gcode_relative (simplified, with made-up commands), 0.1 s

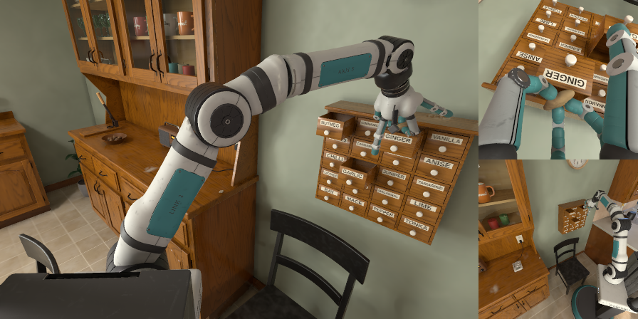R 355 -672 485, 35 -53 -77, 93 16 32, 17, tips 0 -16 132, 95 -31 143, 10 14 132, -9 13 132, -102 -33 138. Camera -329 -195 709, 91 -3 -42, -3 -100 0

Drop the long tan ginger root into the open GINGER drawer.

G91 G1 X9.3 Y-9.4 Z-0.1 A0.0 B0.0 C0.0 S2.0
